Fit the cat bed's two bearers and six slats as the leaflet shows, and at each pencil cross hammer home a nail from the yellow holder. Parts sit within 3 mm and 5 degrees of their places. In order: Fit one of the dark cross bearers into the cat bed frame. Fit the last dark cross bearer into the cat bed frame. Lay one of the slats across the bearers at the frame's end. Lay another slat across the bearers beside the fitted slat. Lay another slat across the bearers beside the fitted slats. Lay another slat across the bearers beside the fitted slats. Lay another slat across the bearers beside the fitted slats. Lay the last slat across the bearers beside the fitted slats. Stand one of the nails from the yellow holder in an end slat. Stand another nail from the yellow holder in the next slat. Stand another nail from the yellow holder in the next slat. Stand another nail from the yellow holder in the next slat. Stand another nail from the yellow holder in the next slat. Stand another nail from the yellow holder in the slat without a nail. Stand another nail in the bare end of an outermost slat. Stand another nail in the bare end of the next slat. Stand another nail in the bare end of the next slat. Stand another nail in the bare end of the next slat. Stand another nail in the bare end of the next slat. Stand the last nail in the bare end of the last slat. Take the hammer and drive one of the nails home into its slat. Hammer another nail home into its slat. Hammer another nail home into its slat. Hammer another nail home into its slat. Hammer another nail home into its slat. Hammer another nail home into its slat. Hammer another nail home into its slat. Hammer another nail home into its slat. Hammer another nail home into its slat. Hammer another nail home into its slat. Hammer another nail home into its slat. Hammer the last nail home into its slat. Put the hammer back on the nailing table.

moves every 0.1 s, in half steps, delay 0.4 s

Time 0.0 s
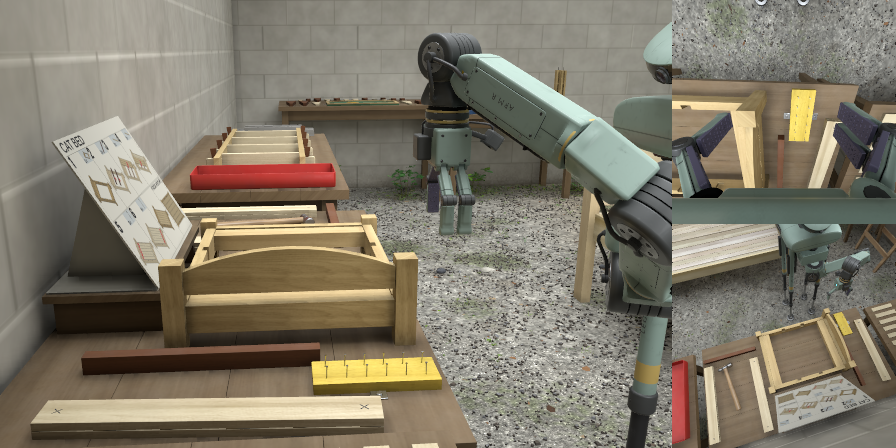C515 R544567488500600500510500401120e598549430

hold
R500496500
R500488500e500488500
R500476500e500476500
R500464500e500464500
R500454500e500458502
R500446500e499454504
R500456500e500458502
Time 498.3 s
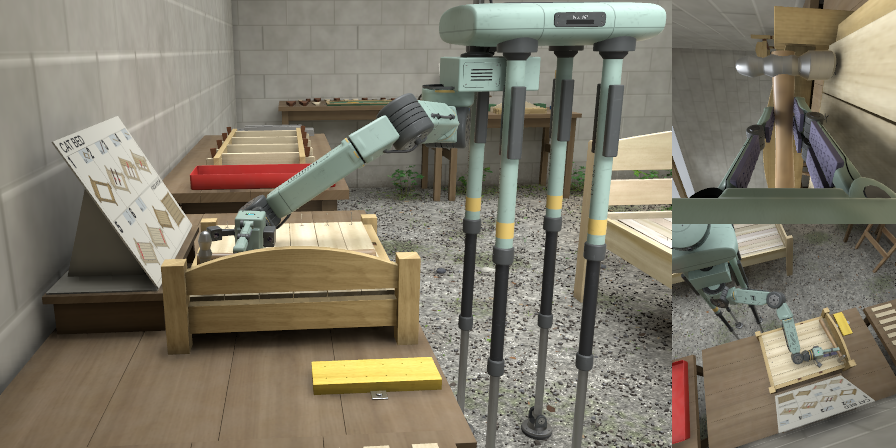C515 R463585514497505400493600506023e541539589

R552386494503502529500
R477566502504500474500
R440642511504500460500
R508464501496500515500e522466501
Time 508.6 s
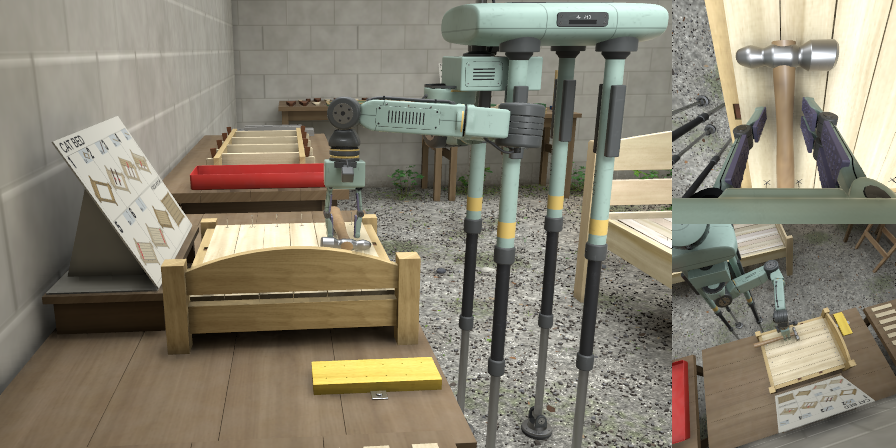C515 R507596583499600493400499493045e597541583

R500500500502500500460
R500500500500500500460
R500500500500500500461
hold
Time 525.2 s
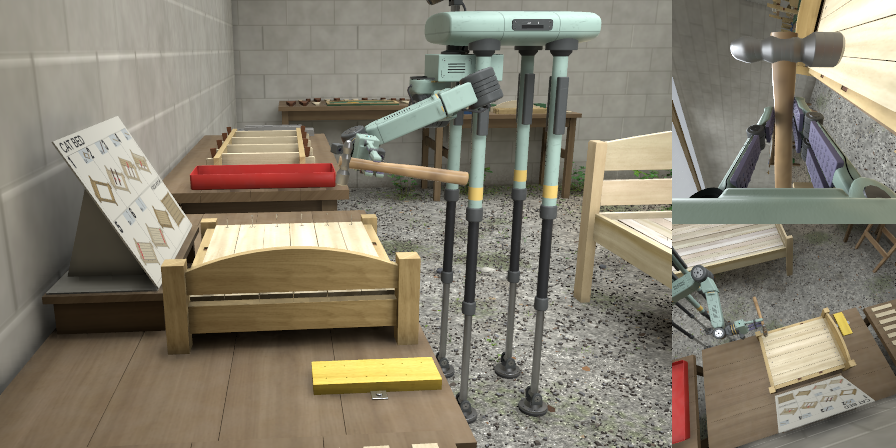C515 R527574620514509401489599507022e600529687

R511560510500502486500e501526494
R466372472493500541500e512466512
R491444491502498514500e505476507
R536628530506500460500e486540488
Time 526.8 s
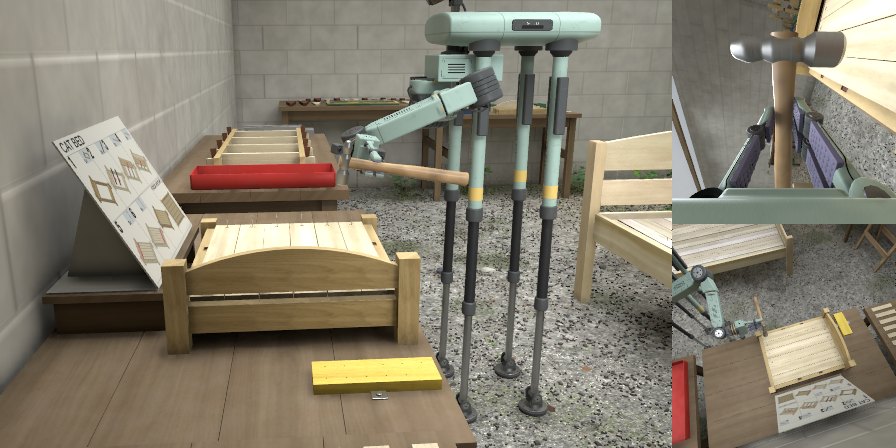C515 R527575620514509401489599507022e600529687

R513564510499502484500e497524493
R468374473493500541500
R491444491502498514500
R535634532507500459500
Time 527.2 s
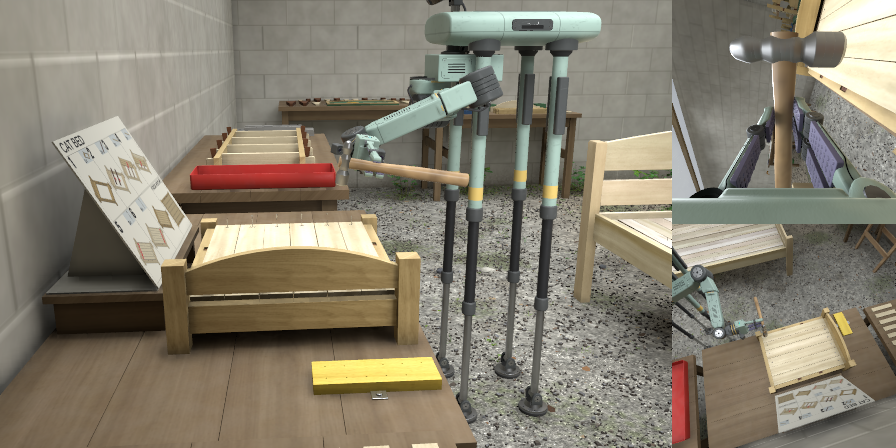C515 R527575620514509401489599507022e600528687

R511566510501502484500
R466370472493500541500e516466513
R493448493502498512500e509486506
R536628530504500460500
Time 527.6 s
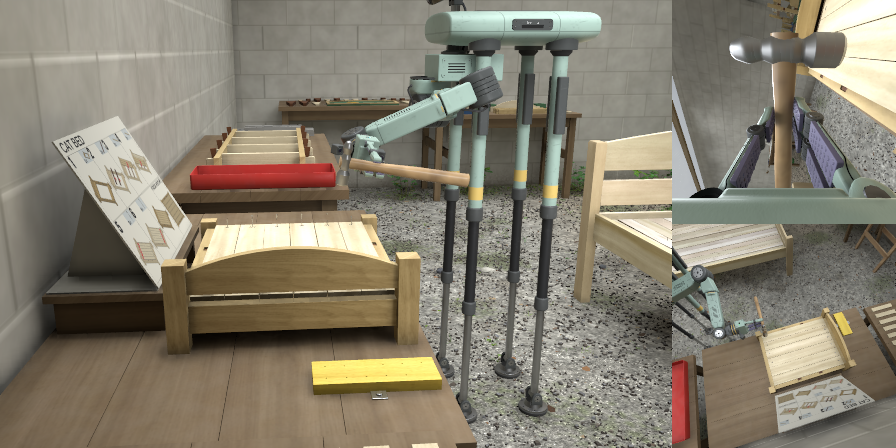C515 R527575620514508401489599507022e600528687

R513566510501502484500
R468376473494500540500
R491448494500498514500
R533628532504500460500
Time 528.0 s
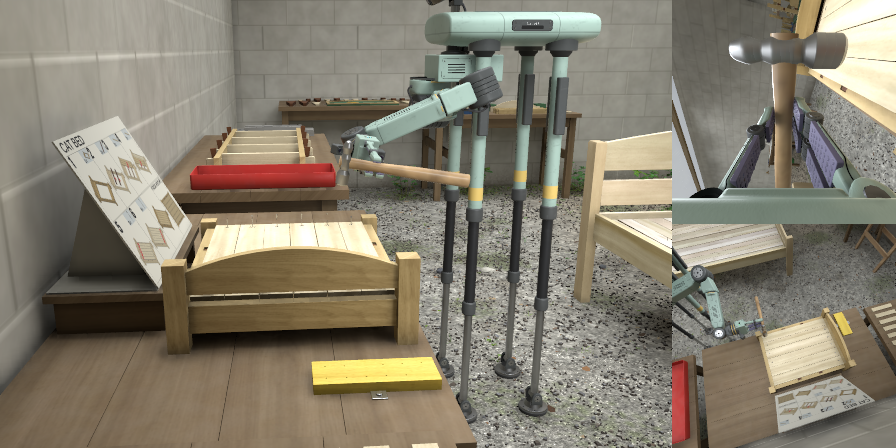C515 R527575620514509401488599507022e600529687

R511562510500502486500e499524494
R470378473496500540500e520472511
R491446491502498514500
R535630532506500460500
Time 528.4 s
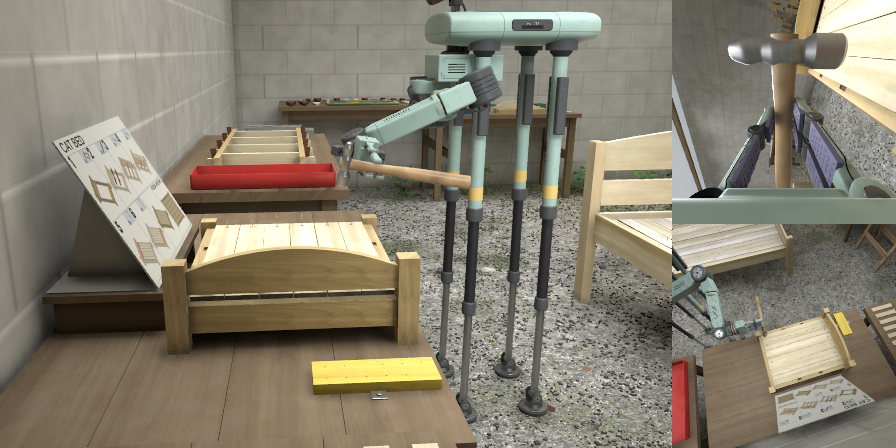C515 R527575620514508401488599507022e599528687

R511564510501502484500
R466370470493500541500
R491446491502498514500
R535632532506500460500e484544487
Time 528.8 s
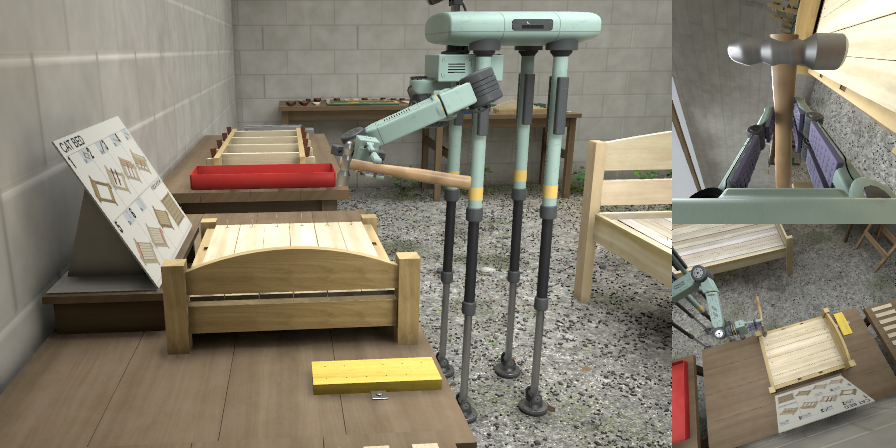C515 R527576620514509401489599507022e599529687

R510564512501502484500e499524494
R470378473494500540500
R493448493500500514500
R536628530506500460500
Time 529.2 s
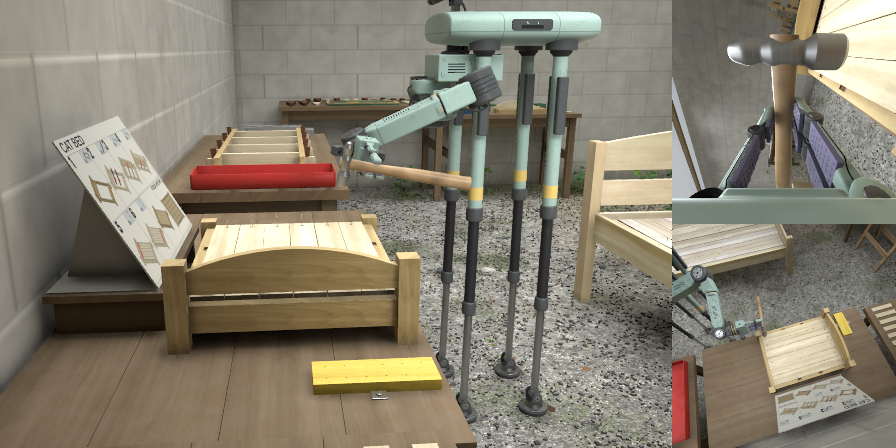C515 R527575620514509401488599507022e599528687

R509560509500502486500
R464356470493500543500e516458515
R478374488502498525500e518454515
R519530531505500470500
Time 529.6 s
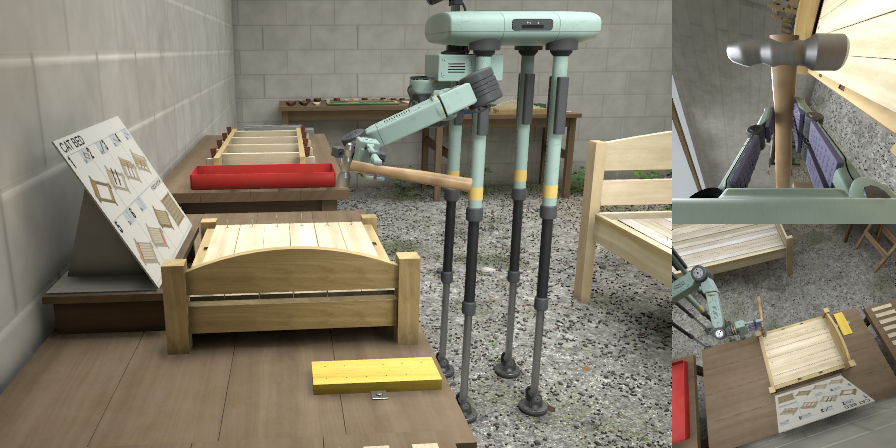C515 R527576621514508401489599507022e599529687

R523588534503502458500
R512540516
R503500505
hold
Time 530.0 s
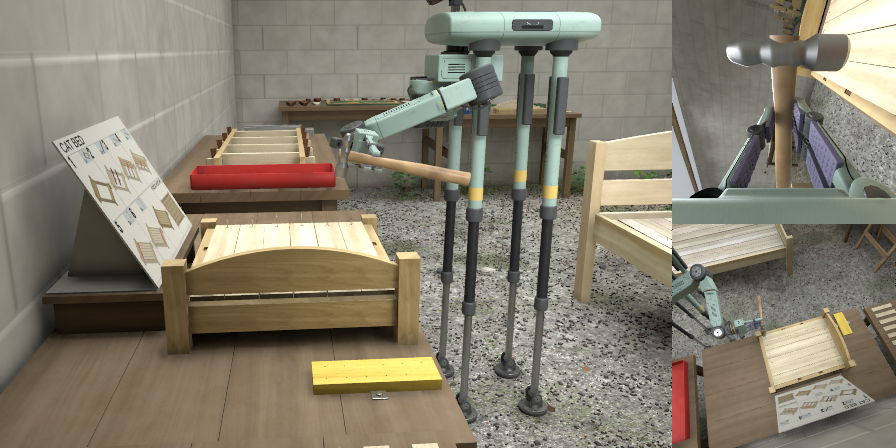C515 R525567620514509401484599506022e600527688

R500502500500500500500
hold
R502506500
R502520500
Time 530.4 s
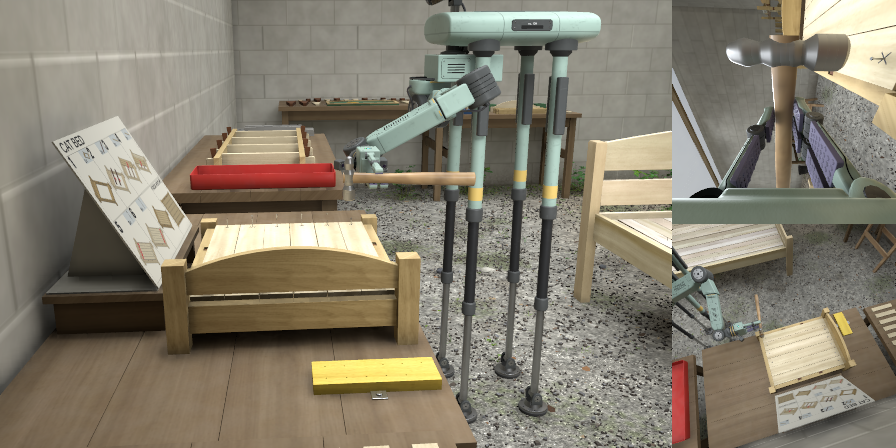C515 R528575623514507401498600507022e598528687

R500524500
hold
R500504502
hold
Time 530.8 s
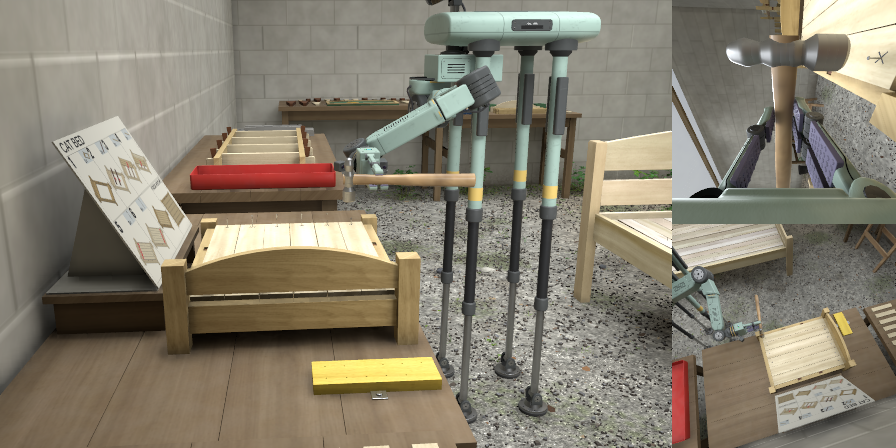C515 R528577623514507401499600507022e598528687

hold
hold
R500482500
R500468500
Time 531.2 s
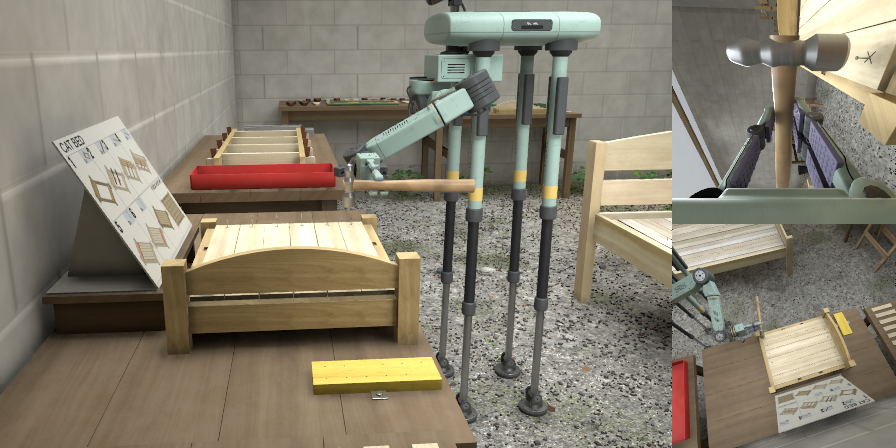C515 R528580623514507401499600507022e597530686

R500460500
R502466500
R500476500
hold
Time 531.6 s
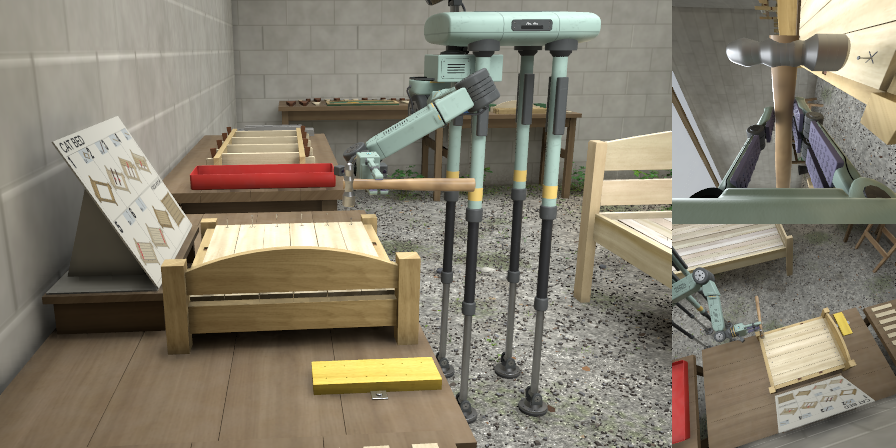C515 R528578623514507401499600507022e597530686

hold
hold
hold
B500502500
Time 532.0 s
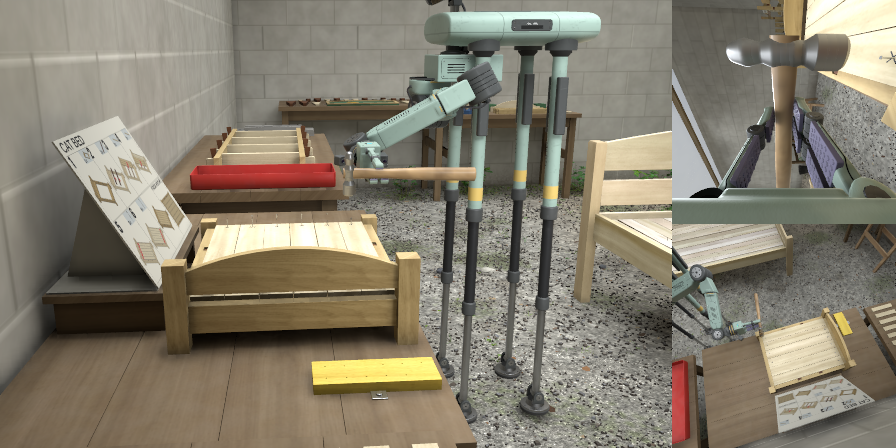C515 R528572623514507401499600507022e599526688

B500506500
B500510500
B500515500
B500519500
B500524500
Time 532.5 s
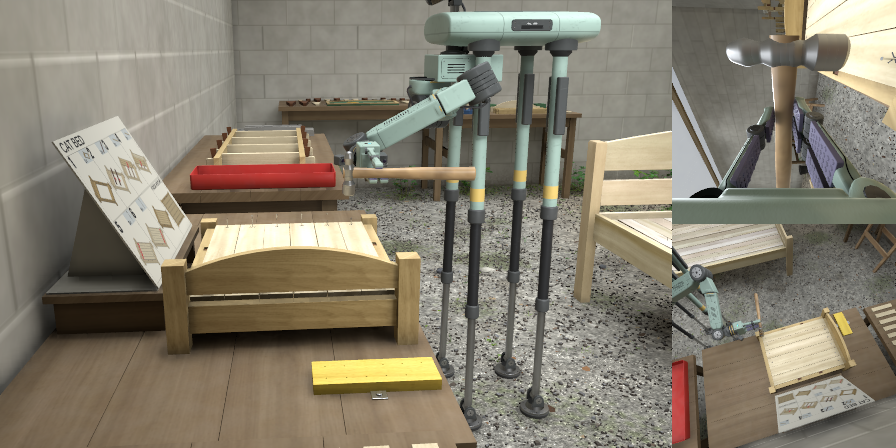C515 R528572623514507401499600507022e599525688

B500527500
B500531500
B500533500
B500537500
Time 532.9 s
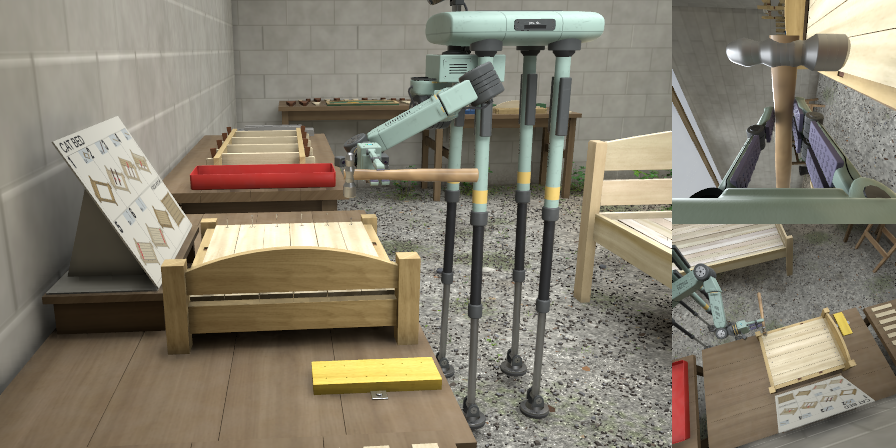C515 R528572616514507401499600507022e599525682

B500539500
B500541500
B500543500
B500545500
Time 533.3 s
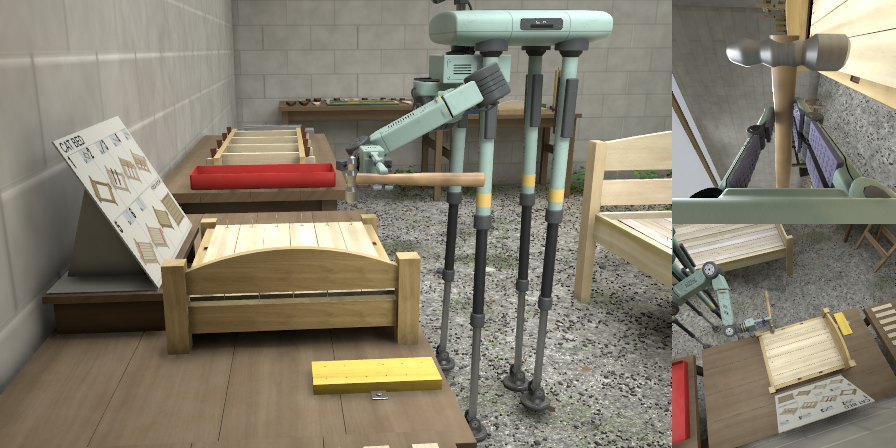C515 R529572604514507401499600507022e600525670

B500546500
B500547500
B500546500
B500546501
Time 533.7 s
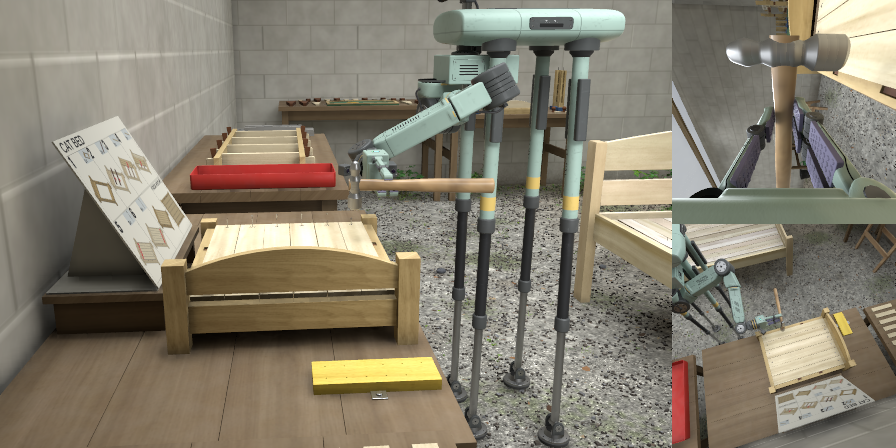C515 R530572586514507401499600507022e601525653

B500545500
B500545500
B500542500
B500541500
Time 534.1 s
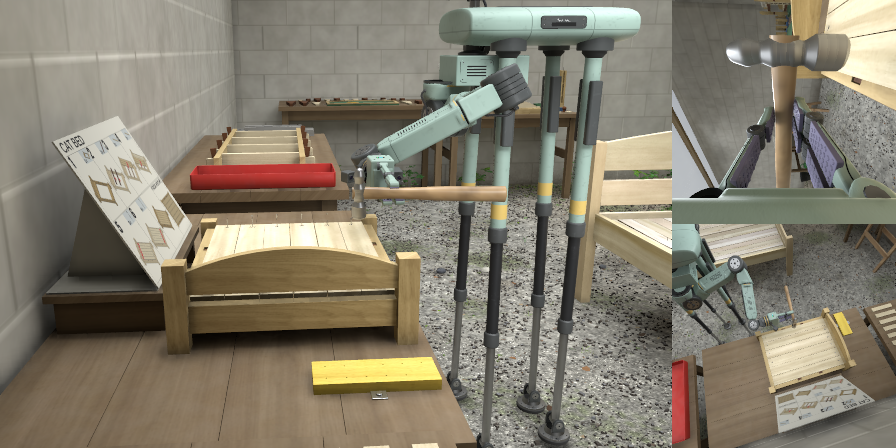C515 R532572567514507401499600507022e603525634

B500538500
B500536500
B500533500
B500530500
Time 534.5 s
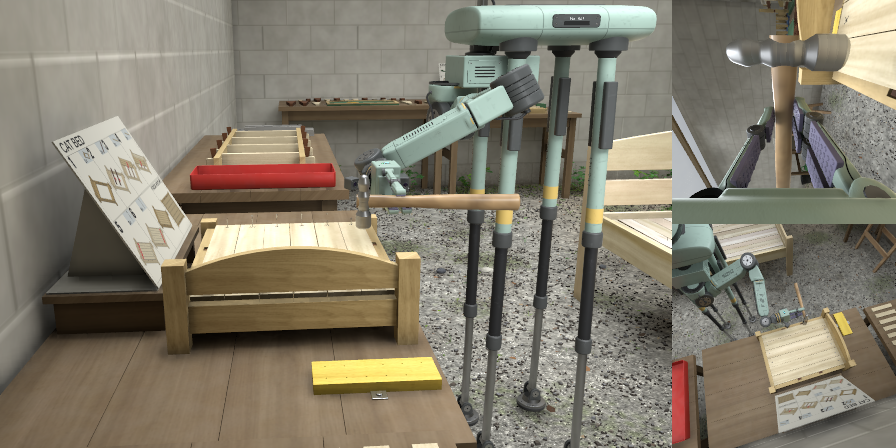C515 R533572549514507401499600507022e604526615

B500526500
B500521500
B500518500
B500514500
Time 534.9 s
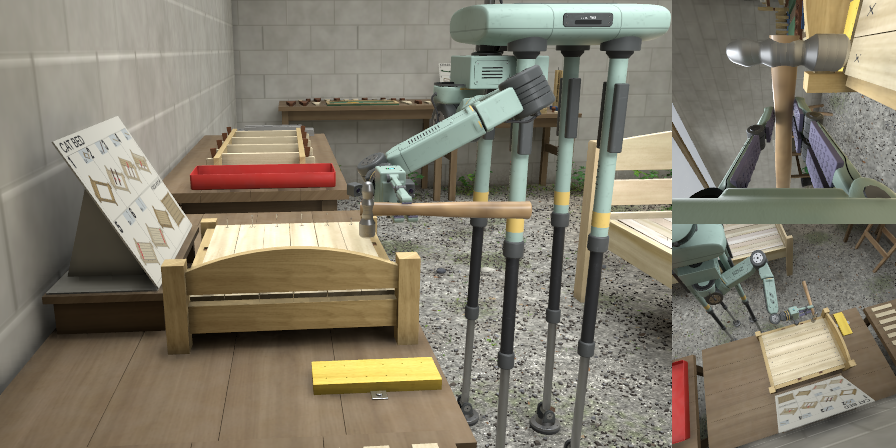C515 R534572534514507401499600507022e605526601

B500509500
B500505500
hold
hold
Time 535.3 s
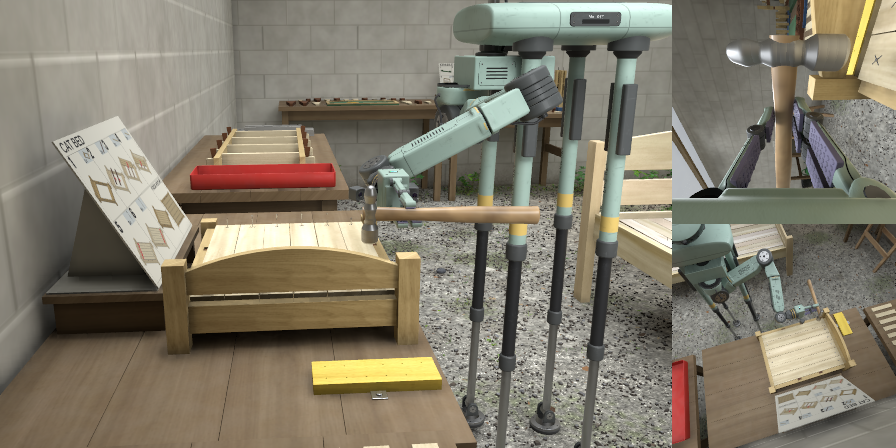C515 R535572526514507401499600507022e606526591

R500500502
R496504512
R490508523502500502500
R483508528513496510500
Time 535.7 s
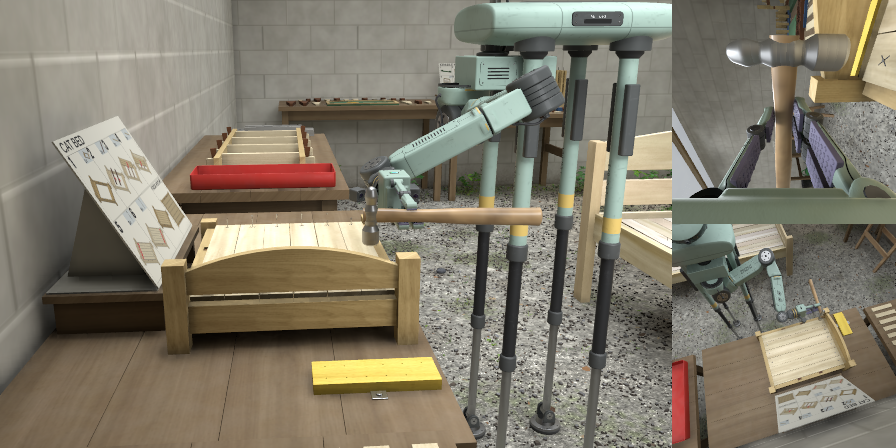C515 R535572524514507401499600507022e606526588

R479504527527494519500
R473498530539492524500
R466494535544490527500
R459492538544490529500e490506496
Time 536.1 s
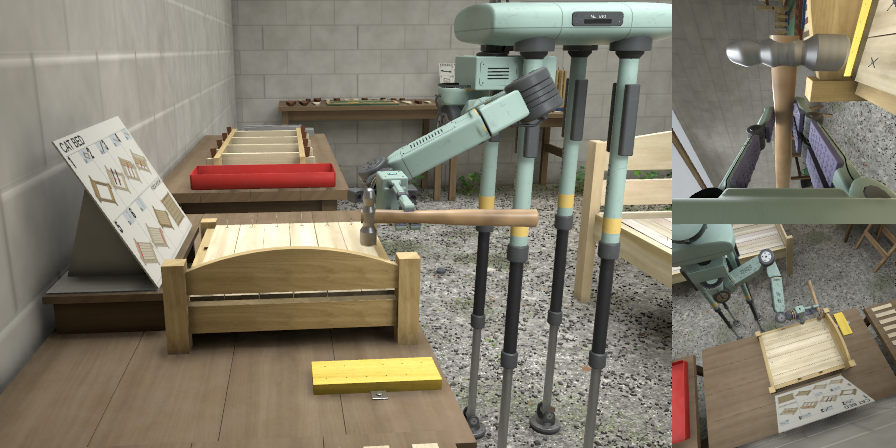C515 R534574527514509401498600508022e605526588

R457492540546490530500e486490500
R459490540544490529500e486490500
R459490542546490530500e488506496
R461494542546490530500e491522493
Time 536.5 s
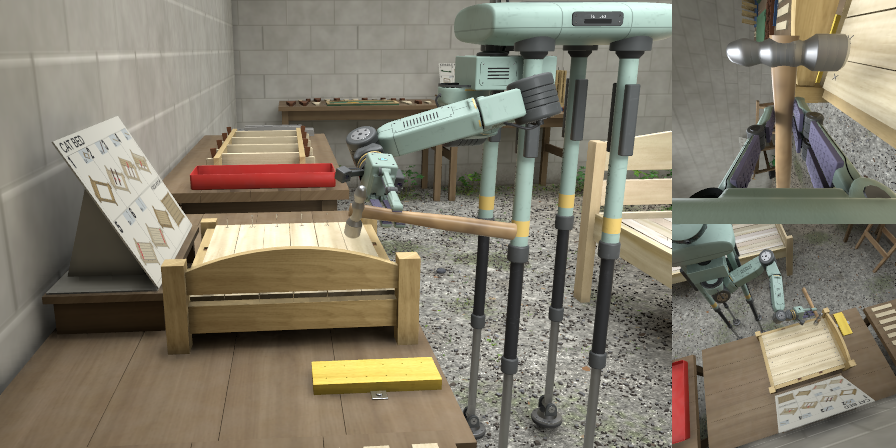C515 R528574533517539409480591535022e605528588

R467496543544488529500e492510497
R471496544540480527500e486492500
R477498545533472521500e478492499
R480500547529464519500e470494497
